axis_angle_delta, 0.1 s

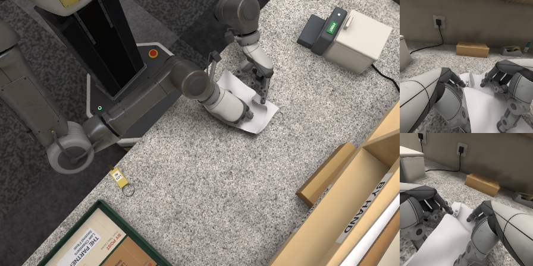R 505 61 18, -2 31 -95, 100 3 -1, 64, tips 9 -6 133, 16 101 137, 7 47 80, -11 43 71. L 498 119 15, 12 -60 -79, -97 -25 4, 67, tips 9 6 134, 17 -107 136, 7 -47 78, -11 -43 70. Camera 623 -233 953, -15 17 -97, 75 66 -1

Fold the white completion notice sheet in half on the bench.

right position: 0.0 0.6 -0.1; rotation: 0.65 0.26 -0.72 0.7; gripper: 6.5; thumb: 0.0 0.0 0.0; index: -0.1 0.3 -0.1; middle: 0.0 0.0 0.0; ring: 0.0 0.0 0.0
left position: 0.0 0.1 -0.3; rotation: 0.85 0.02 0.53 0.3; gripper: 6.6; thumb: 0.0 -0.1 0.0; index: -0.1 -0.1 0.0; middle: 0.0 0.0 0.0; ring: 0.0 0.0 0.0
